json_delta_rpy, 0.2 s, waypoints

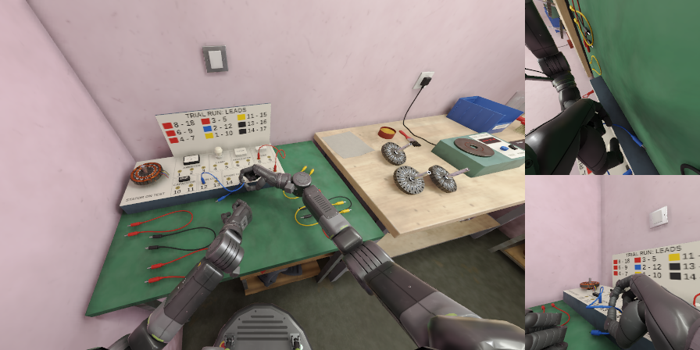R 521 81 961, -14 85 -50, 63 47 62, 0, tips 18 38 106, 22 51 108, 6 45 63, -10 43 56, -22 42 51. L 433 111 913, 73 56 -41, -55 82 14, 11, tips 17 -29 106, 18 -66 108, 6 -43 74, -10 -40 66, -21 -39 60. Base. Head 0 45. Camera 75 0 1457, 70 0 -71, 0 -100 0

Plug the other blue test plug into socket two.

{"right": {"position": {"x": -8.7, "y": 11.0, "z": 25.2}, "rotation": {"roll": -1.3, "pitch": 8.5, "yaw": -4.1}, "thumb": {"thumb_x": 0.1, "thumb_y": 6.1, "thumb_z": -2.8}, "index": {"index_x": -0.8, "index_y": -7.1, "index_z": -4.7}, "middle": {"middle_x": 0.0, "middle_y": 0.0, "middle_z": -0.1}, "ring": {"ring_x": -0.5, "ring_y": -0.6, "ring_z": 0.3}, "little": {"little_x": 0.7, "little_y": -0.8, "little_z": 0.7}}, "left": {"position": {"x": 0.1, "y": 0.0, "z": 0.2}, "rotation": {"roll": 0.1, "pitch": -0.1, "yaw": 0.0}, "thumb": {"thumb_x": 0.7, "thumb_y": 0.4, "thumb_z": 0.3}, "index": {"index_x": 0.3, "index_y": 0.2, "index_z": 0.4}, "middle": {"middle_x": -0.1, "middle_y": 0.1, "middle_z": 0.0}, "ring": {"ring_x": 0.0, "ring_y": 0.0, "ring_z": 0.1}, "little": {"little_x": 0.0, "little_y": 0.0, "little_z": 0.5}}, "base": {"forward": 0.0, "left": 0.1, "turn_left": 0.0}, "head": {"pan": -0.1, "tilt": 0.0}}
